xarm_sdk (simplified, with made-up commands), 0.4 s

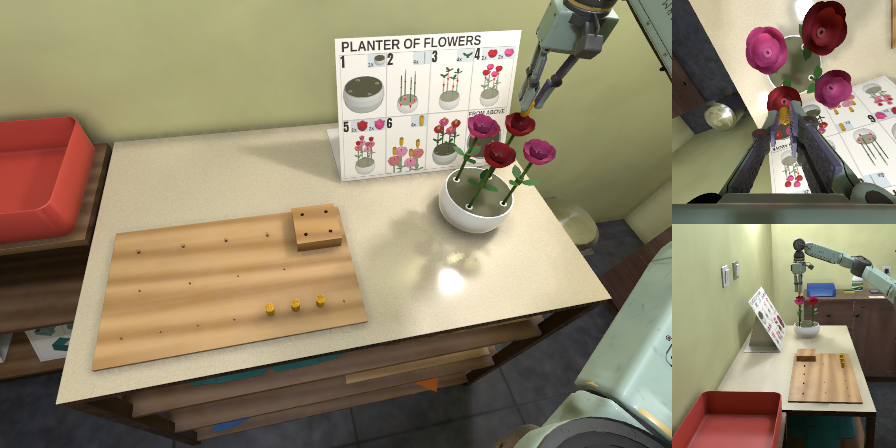R 825 -98 270, 0 0 -100, 3 100 0, 13. Base. Camera 229 197 629, 59 3 -81, 13 -99 6
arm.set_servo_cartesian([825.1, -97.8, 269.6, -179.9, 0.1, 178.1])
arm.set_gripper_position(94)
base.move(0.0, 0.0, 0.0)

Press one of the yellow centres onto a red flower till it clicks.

arm.set_servo_cartesian([819.1, -97.4, 257.0, -180.1, 0.0, 178.1])
arm.set_gripper_position(2)
